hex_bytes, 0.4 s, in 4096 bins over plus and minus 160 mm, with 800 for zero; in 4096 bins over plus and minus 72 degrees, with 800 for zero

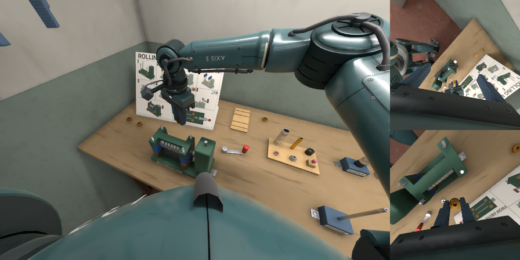R -55 324 343, -1 100 1, -68 -1 73, 25. L -278 45 269, 0 100 0, -11 0 99, 110. Base. Head 4 48. Camera 473, 0 74 67, 100 0 0

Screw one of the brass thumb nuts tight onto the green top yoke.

A888A062C80680539EE25800800800800800800000800800800800800
